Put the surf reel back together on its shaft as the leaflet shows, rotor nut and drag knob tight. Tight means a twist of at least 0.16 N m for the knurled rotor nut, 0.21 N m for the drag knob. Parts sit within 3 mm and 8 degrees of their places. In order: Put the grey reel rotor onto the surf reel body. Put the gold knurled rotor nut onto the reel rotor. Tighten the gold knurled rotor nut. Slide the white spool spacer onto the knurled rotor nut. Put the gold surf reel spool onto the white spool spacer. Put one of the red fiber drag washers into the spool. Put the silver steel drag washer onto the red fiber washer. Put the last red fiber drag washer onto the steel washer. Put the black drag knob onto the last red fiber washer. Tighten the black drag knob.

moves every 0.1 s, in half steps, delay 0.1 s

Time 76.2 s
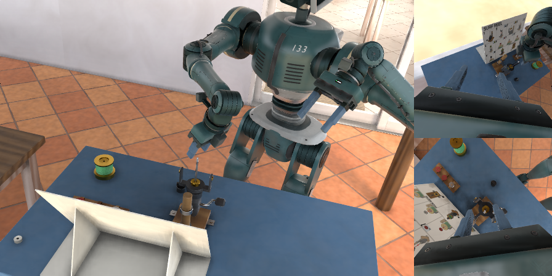C534 R510678493471591528570500572044e506633550 L579637473443570458441500581068e668644482

B499489512
B499486516
B498483520
B497480523
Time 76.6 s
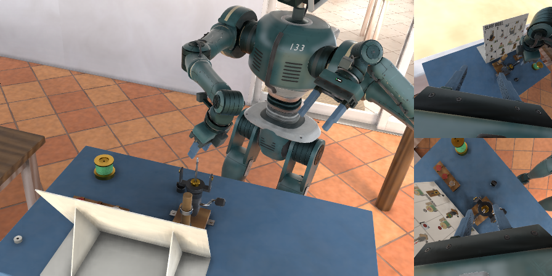C534 R511678493470591527567500574044e505633550 L580637476444570456439500579068e669644488

B497478526
B497475529
B497473531
B497470534
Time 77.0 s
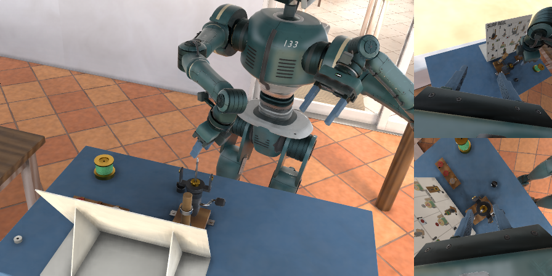C534 R512678494468591525561500579044e502633550 L582637482448570452433500574068e670644501

B497468537
B497467539
B497466540
B497464542
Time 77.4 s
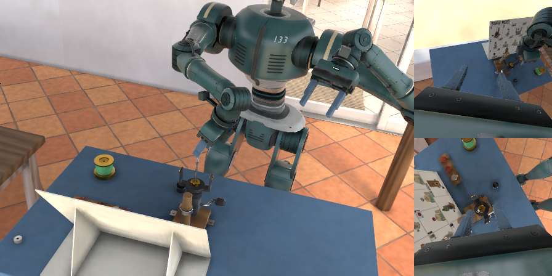C534 R513678495466591521552500585044e497633550 L585637491453570447425500566068e670644519

B496462544
B496461545
B496460546
B497460546
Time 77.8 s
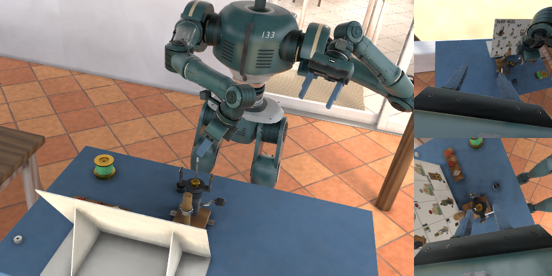C534 R515678497463591516541500591044e492633549 L586637502461570441417500556068e667644541

B497460546
B496461546
B496461546
B496461545
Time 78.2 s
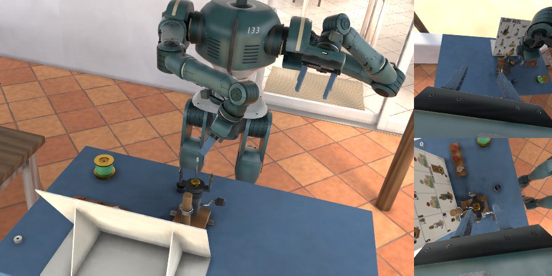C534 R516678499461591511528500596044e486633548 L586637514469570436410500544068e661644564

B497462545
B497463543
B497464542
B496466539
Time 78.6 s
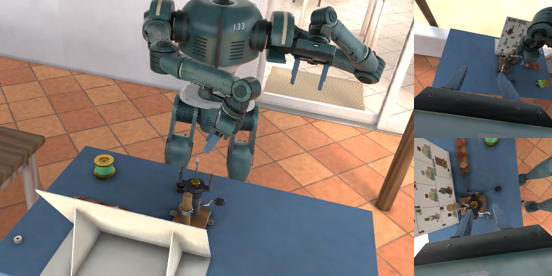C534 R518678501460591506514500599044e481633545 L585637525478570432405500531068e652644585

B496468537
B497470535
B497472533
B497474530
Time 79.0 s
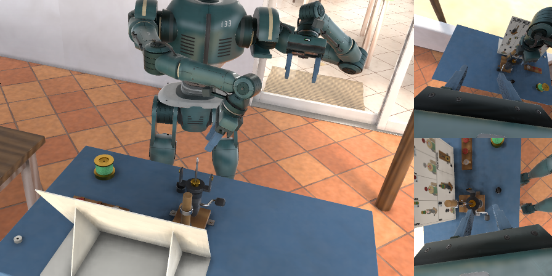C534 R518678503460591501503500600044e477633543 L582637535486570430402500520068e642644602

B498476527
B498479524
B498483521
B498486518
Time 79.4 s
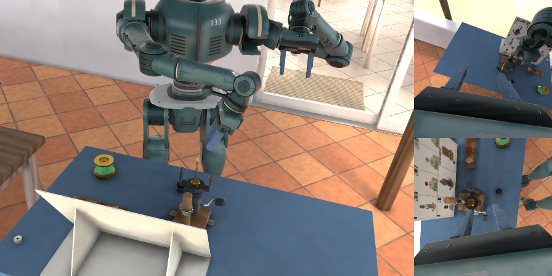C534 R519678504460591498495500600044e475633540 L580637541492570429401500512068e634644613

B499488514
B499491510
B499494507
hold
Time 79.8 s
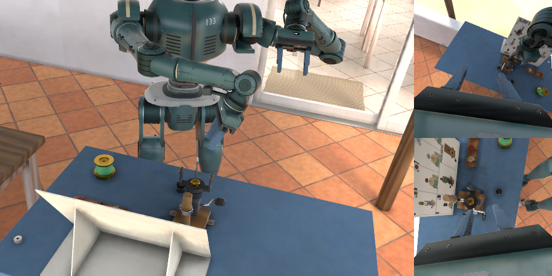C534 R519678505460591496490500600044e473633539 L578637545495570429400500507068e630644619

hold
hold
hold
hold
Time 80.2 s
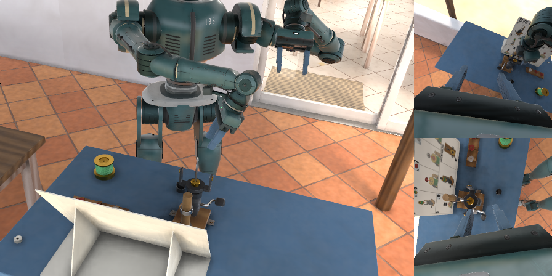C534 R519678505460591496490500599044e473633539 L579637545495570429400500507068e629644620

R474504494500492500500e469492486
R445508487499484502500e432478476
R417510480499478504500e412464472
R404512477499474504500e401452478
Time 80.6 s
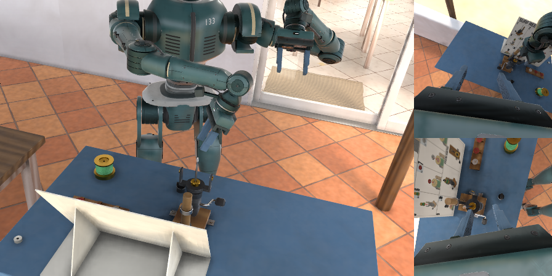C534 R512680504459591492482501598044e466630536 L578637545495570429400500507068e629645620

R395514476499472502500e394454484
R394516475499472502500
R395514476499472504500
R398514475499472504500
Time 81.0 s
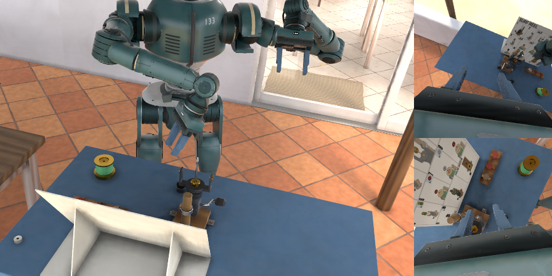C534 R489683498460590482462501592044e444622533 L578637545495570429400500507068e629644620

R398514475499472504500
R398514475499472504500
R397516472499472504500
R400520471499472504500
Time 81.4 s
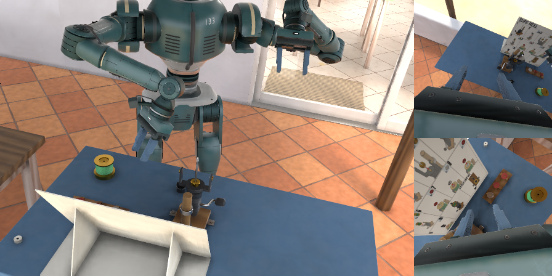C534 R467686493463589473443501582044e422622535 L578637545495570429400500507068e629644620

R402526470499470504500
R404532466497470503500
R410538462497472503500
R413544459497472503500
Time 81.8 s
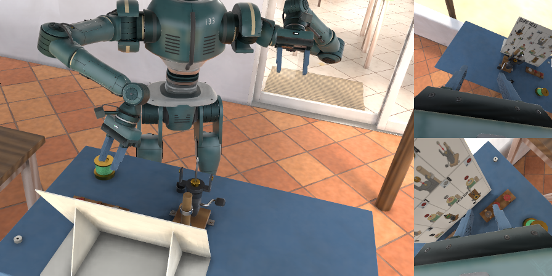C534 R446692486467587463426501567044e403625542 L578637545495570429400500507068e629644620

R415548458495470502500
R415550458496470500500
R418550457496472500500
R419550455495472502500
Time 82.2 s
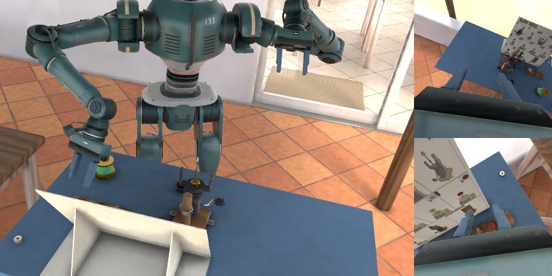C534 R427702477475586455413501550044e391630550 L578637545495570429400500507068e629644620

R418552457495472502500e476516523
R419552460496472500500
R420550458496472500500
R420550458496470500500
